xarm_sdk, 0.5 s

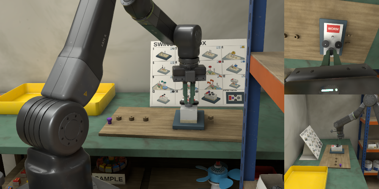R 607 -17 107, 0 0 -100, 62 -79 0, 11. Base. Camera -322 -582 467, 73 61 -30, 63 -77 -4
arm.set_servo_cartesian([607.4, -17.1, 107.4, 179.8, -0.2, 38.2])
arm.set_gripper_position(83)
base.move(0.0, 0.0, 0.0)

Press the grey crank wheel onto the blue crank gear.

arm.set_servo_cartesian([607.2, -17.1, 109.6, 179.9, 0.0, 38.2])
arm.set_gripper_position(237)
base.move(0.0, 0.1, 0.0)
